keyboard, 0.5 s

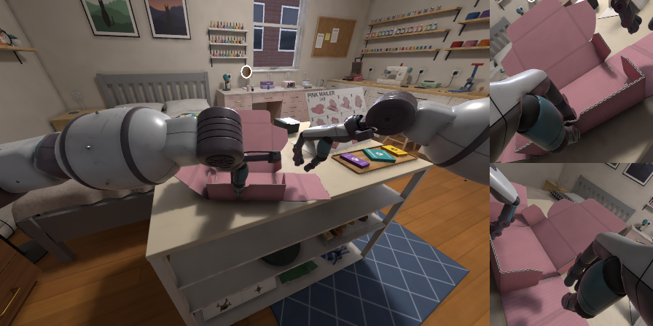R 198 290 464, -17 98 10, -62 -19 76, 13, tips 21 41 153, 30 74 154, 6 75 155. L -18 334 383, 1 100 2, -1 2 -100, 0, tips 21 -47 152, 29 -64 154, 6 -65 152. Base. Head 1 32. Camera 1183, 0 53 85, 100 0 0

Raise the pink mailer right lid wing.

R> d11 w6 k12 e15 j7
